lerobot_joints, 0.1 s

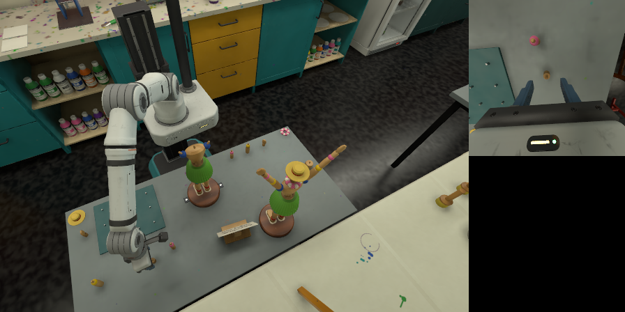R joints 30 52 77 0 51 65, 619 -326 785, 0 1 -100, 100 -9 -1, 55. Torso joints 425. Base. Camera 924 -171 1662, -49 30 -82, 51 86 1
{"j1.pos": 30.3, "j2.pos": 51.8, "j3.pos": 77.3, "j4.pos": 0.2, "j5.pos": 51.3, "j6.pos": 64.6, "grip.pos": 50, "t1.pos": 425.2, "forward.pos": 0.0, "left.pos": 0.0, "turn_left.pos": 0.0}

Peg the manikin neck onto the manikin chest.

{"j1.pos": 30.3, "j2.pos": 53.3, "j3.pos": 78.3, "j4.pos": 0.3, "j5.pos": 48.1, "j6.pos": 64.5, "grip.pos": 33, "t1.pos": 425.1, "forward.pos": 0.1, "left.pos": 0.0, "turn_left.pos": 0.0}
